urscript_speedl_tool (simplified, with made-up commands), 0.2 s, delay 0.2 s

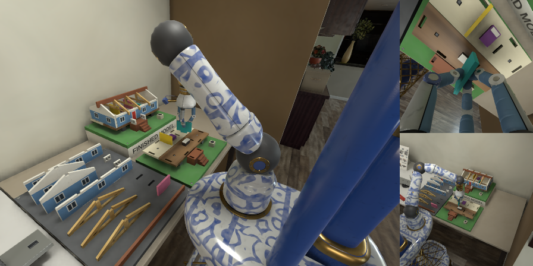R -45 403 753, -1 100 -3, 26 3 97, 2, tips 0 -12 146, 6 5 144, -5 5 145. Base. Camera 558, 3 51 86, 100 -7 0

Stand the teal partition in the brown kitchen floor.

speedl(in_tool([-0.016, 0.061, 0.152, 0.01, -0.03, 0.21]), a=5)
rq_move(212)
set_thumb([0.000, 0.000, 0.000])
set_index([0.000, 0.000, 0.000])
set_middle([0.000, 0.000, 0.000])
set_base([0.000, 0.000, 0.00])
